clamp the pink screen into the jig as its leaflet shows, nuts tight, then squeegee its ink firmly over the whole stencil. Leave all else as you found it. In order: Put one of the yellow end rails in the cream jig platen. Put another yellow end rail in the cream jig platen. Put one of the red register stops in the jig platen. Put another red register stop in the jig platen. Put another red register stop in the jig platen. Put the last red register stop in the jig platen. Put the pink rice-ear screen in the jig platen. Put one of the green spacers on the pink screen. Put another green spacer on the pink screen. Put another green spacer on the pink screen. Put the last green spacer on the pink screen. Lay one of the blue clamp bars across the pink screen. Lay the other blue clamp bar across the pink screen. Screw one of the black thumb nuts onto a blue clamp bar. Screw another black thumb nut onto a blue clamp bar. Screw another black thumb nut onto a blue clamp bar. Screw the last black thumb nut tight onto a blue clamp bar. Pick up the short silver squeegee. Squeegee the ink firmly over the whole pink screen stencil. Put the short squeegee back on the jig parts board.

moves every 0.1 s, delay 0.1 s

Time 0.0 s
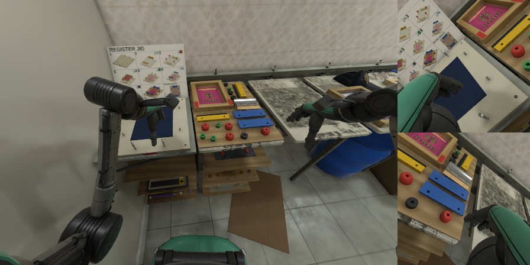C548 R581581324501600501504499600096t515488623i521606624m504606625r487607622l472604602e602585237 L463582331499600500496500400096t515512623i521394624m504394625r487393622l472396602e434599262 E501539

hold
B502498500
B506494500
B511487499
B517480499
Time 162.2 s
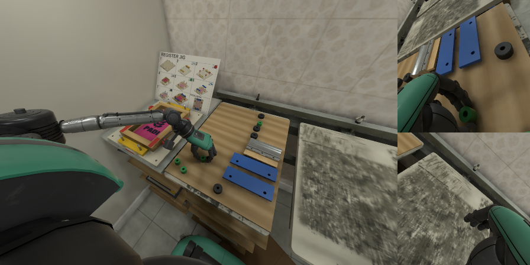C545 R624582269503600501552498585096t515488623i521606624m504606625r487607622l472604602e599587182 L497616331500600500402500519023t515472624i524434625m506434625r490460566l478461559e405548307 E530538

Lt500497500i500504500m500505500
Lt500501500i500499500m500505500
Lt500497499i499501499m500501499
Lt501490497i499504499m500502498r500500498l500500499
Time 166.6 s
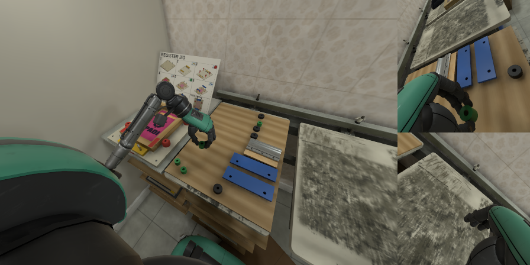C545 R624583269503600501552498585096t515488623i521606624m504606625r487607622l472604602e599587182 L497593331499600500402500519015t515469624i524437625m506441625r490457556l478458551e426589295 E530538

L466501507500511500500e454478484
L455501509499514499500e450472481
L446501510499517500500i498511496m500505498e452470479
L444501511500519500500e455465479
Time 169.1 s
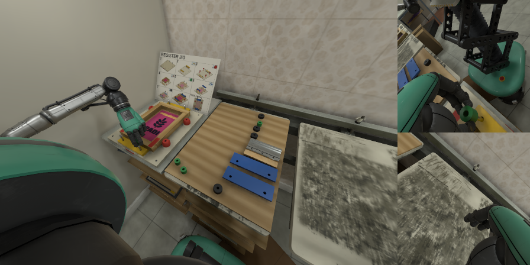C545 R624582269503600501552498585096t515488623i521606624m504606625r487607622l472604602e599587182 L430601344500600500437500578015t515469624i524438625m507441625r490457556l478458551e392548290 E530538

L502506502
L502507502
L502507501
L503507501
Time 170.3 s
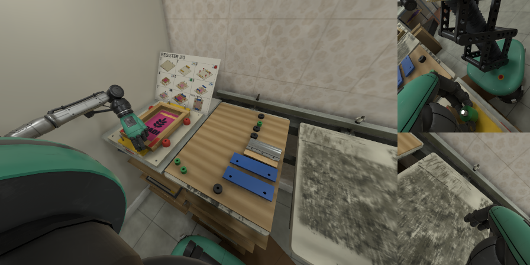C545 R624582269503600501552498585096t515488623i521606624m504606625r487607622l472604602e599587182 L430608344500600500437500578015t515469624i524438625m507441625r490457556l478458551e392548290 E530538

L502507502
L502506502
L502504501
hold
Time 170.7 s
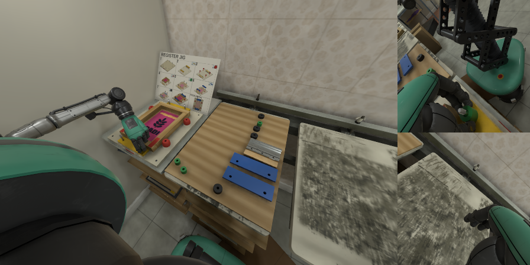C545 R624582269503600501552498585096t515488623i521606624m504606625r487607622l472604602e599587182 L430610344500600500437500578015t515469624i524438625m507441625r490457556l478458551e392548291 E530538

L502502501500500500500
hold
Lt503487496i498509497m500503498
Lt501495499i499503499m500501499
Lt500501500i500499500m500499500
Lt500501500i500499500m500499500
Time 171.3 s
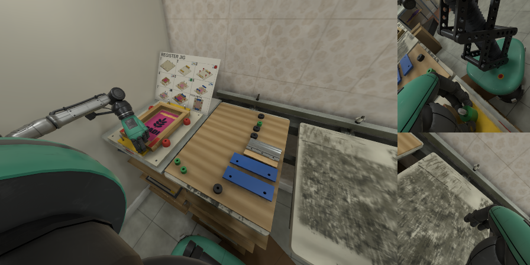C545 R624582269503600501552498585096t515488623i521606624m504606625r487607622l472604602e599587182 L430610344500600500437500578016t516469624i524437625m507440625r490457556l478458551e392548291 E530538

L503502502t500502500i500499500m500498500
Lt500502500i500498500m500498500
Lt500505500i500495500m500494500r500501501l500500501
L502502501t499506500i500495500m500492500r500502504l501502503
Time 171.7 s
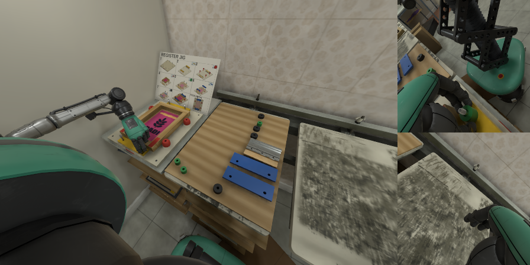C545 R624582269503600501552498585096t515488623i521606624m504606625r487607622l472604602e599587182 L430610344500600500437500578021t516472624i525434625m507438625r490457556l478458551e392548291 E530538

Lt499507500i499497500m500494500r500501503l501503504
Lt499506500r500501506l500501504
L502500502r500501505l500501502
L502490502t500503501r500500504l500500502
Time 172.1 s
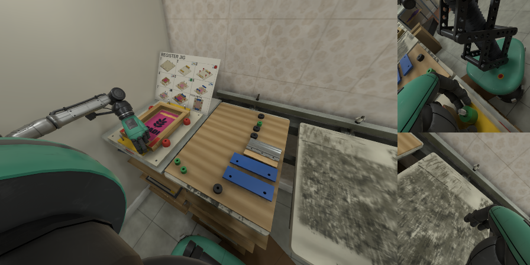C545 R624582269503600501552498585096t515488623i521606624m504606625r487607622l472604602e599587182 L430610344500600500437500578032t515477624i524430625m507431625r490459561l478460556e392548291 E530538

L502477501t500501501r500500502
L506464500500498500500t500497500r500500502l501500502
L513459497500495500500e496508488
L532470491500486501500l500500502
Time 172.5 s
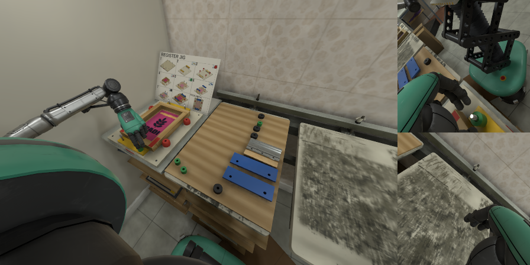C545 R624582269503600501552498585096t515488623i521606624m504606625r487607622l472604602e599587182 L431599343501600500436500576033t515478624i524430625m507431625r490459565l479461558e392549289 E530538

L552487484500476501500r500500501
L564498481500470501500
L567501480500469500500e497523475
L567503481500469500500e497519477
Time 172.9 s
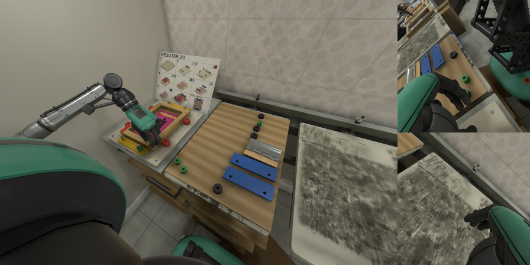C545 R624582269503600501552498585096t515488623i521606624m504606625r487607622l472604602e599587182 L450594336499600500414500552031t515476624i524430625m507431625r490459566l478461559e391554285 E530538

L563507482500471500500e497516479
L546518488500480499500e498516480
L526529495500490499500
L512534500501496499500
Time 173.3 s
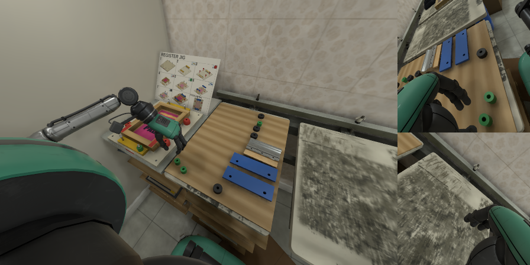C545 R624582269503600501552498585096t515488623i521606624m504606625r487607622l472604602e599587182 L470598329499600500402499521031t515476624i524430625m507431625r490459566l478461559e390555284 E530538

L506532502
L505520502
hold
hold
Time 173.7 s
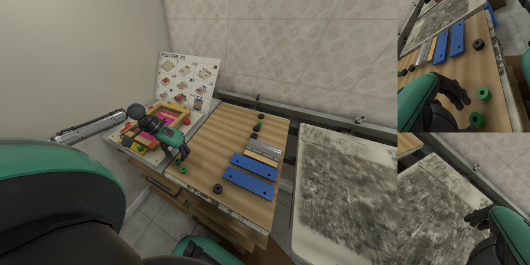C545 R624583269503600501552498585096t515488623i521606624m504606625r487607622l472604602e599587182 L471608329500600500402500519031t515476624i524430625m507431625r490459566l478461559e391556283 E530538

L504501502
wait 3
L505501503
hold
hold
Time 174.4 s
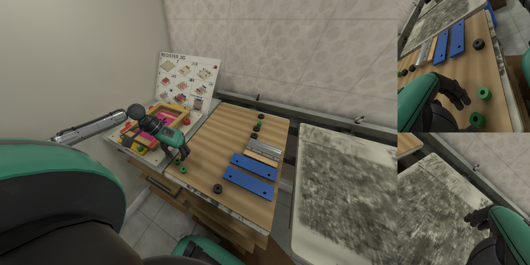C545 R624583269503600501552498585096t515488623i521606624m504606625r487607622l472604602e599587182 L471608329500600501402500519031t515476624i524430625m507431625r490459566l478461559e391556283 E530538

hold
L504508501499500500500
L503515501
L503517501
L503514502
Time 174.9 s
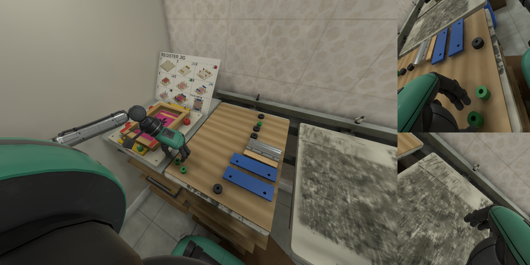C545 R624583269503600501552498585096t515488623i521606624m504606625r487607622l472604602e599587182 L471611329500600500402500518031t515476624i524430625m507431625r490459566l478461559e391556283 E530538

L504512502
L505512502
L505508501
L505504501500501500500
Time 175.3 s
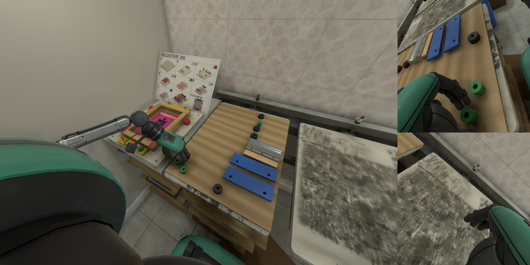C545 R624583269503600501552498585096t515488623i521606624m504606625r487607622l472604602e599587182 L471616329500600500402500518031t515476624i524430625m507431625r490459566l478461559e391557283 E530538

Le497508484
hold
hold
Lt500498500i500502500m500502500
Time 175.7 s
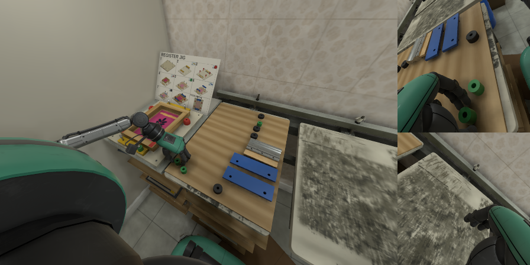C545 R624582269503600501552498585096t515488623i521606624m504606625r487607622l472604602e599587182 L471616329500600500402500519031t515476624i524430625m507431625r490459566l478461559e391556283 E530538

Lt500496500i500504500m500504500
Li500504500m500504500
Lt500496500i500504500m500504500
Lt500497500i500504500m500504500
Lt500497500i500504500m500504500
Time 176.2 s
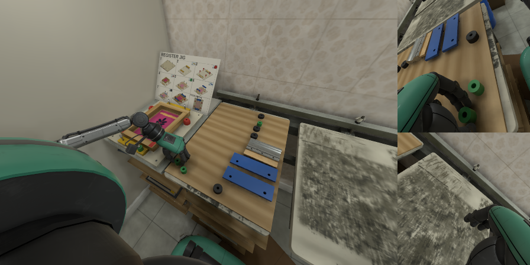C545 R624582269503600501552498585096t515488623i521606624m504606625r487607622l472604602e599587182 L471616329500600500402500519023t515472624i524435625m507435625r490459566l478461559e391556283 E530538

Lt500501500i500505500m500505500
Lt500498500i500501500m500501500
Lt501491498i499503499m499502499r500500498l501500499
Lt502483495i499504498m499504497r500500497l501500497
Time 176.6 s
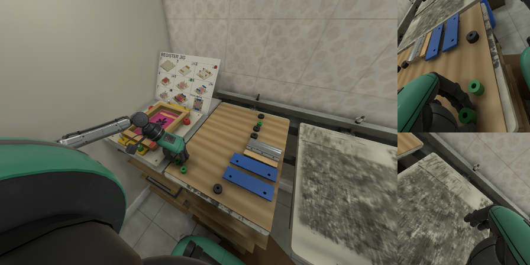C545 R624582269503600501552498585096t515488623i521606624m504606625r487607622l472604602e599587182 L471616329500600500402500519019t515473624i524439626m507439625r490459566l478461559e391556283 E530538

L504499502t502482495i499507498m499507497
L504489502i499509497m500508497r500500497l501500497
L504477502r500500497
L504466502l500499498
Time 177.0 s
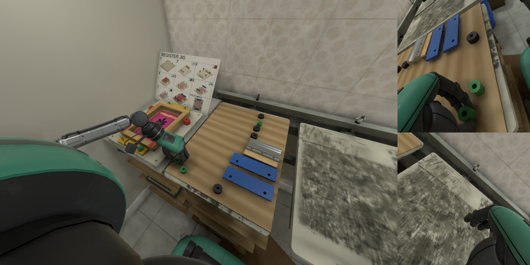C545 R624582269503600501552498585096t515488623i521606624m504606625r487607622l472604602e599587182 L471614328500600500402500519016t515469624i524437625m506438625r490460563l479461556e391556283 E530538

L501460503r500500497l500500498
L490460508500504500500
L476466514500509501500r500499497l500499498
L460480520500513501500e498508487
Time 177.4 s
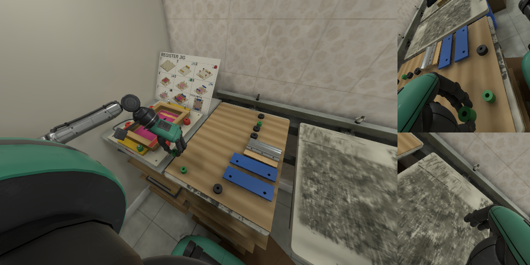C545 R624582269503600501552498585096t515488623i521606624m504606625r487607622l472604602e599587182 L469599330500600500402500521016t515469624i524438625m506438625r490460559l479461554e390557282 E530538

L449493524499516500500e498506489
L444501526499518500500r499499498l500499499e499504494
L443502527500518500500e499498499
L443502527500518501500
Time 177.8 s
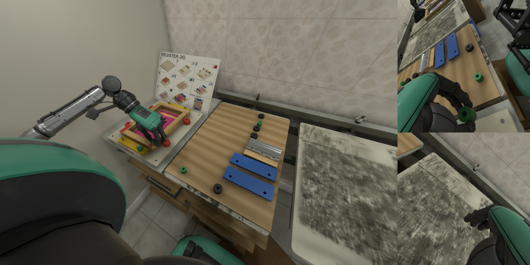C545 R624582269503600501552498585096t515488623i521606624m504606625r487607622l472604602e599587182 L449593338501600500408501540016t515469624i524438625m506438625r490458557l479459552e390555283 E530538

L443501527500518501500
L443502527500518501500
L443502527500518500500
L446504525499518501500
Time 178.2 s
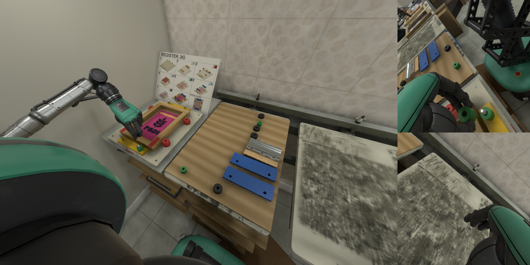C545 R624582269503600501552498585096t515488623i521606624m504606625r487607622l472604602e599587182 L426593349501600500421501561016t515469624i524438625m506438625r490458556l478458551e391549288 E530538

L452506521499516501500
L467512514500511501500
L482518506
L494515501501502501500
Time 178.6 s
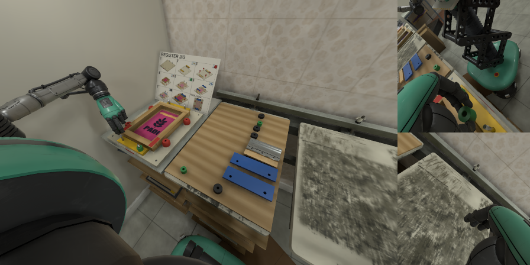C545 R624582269503600501552498585096t515488623i521606624m504606625r487607622l472604602e599587182 L407595358501600499435502576016t515469624i524438625m506438625r490458556l478458551e396537298 E530538

L499507499
hold
hold
hold
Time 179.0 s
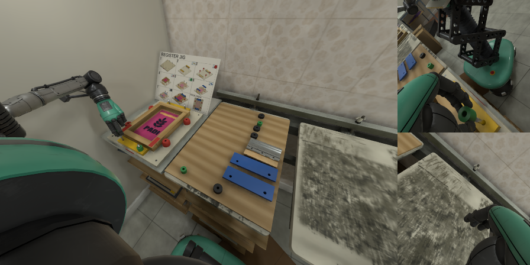C545 R624582269503600501552498585096t515488623i521606624m504606625r487607622l472604602e599587182 L404599359501600500437500577016t515469624i524438625m506438625r490458556l478458551e397536300 E530538

hold
hold
L502500496
hold
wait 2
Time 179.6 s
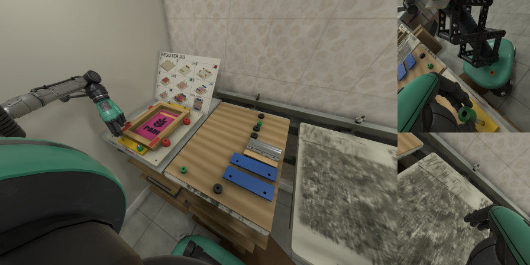C545 R624582269503600501552498585096t515488623i521606624m504606625r487607622l472604602e599587182 L404599358501600500437500577016t515469624i524438625m506438625r490458556l478458551e396537299 E530538

L503501498
L503503499
L502505500
L501505500
L502504499
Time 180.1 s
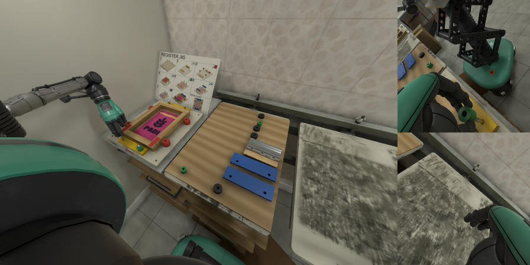C545 R624582269503600501552498585096t515488623i521606624m504606625r487607622l472604602e599587182 L404600359500600500437500577016t515469624i524438625m506438625r490458556l478458551e397535300 E530538

L503504497499500500500
L503505496
L503506497
L503506497
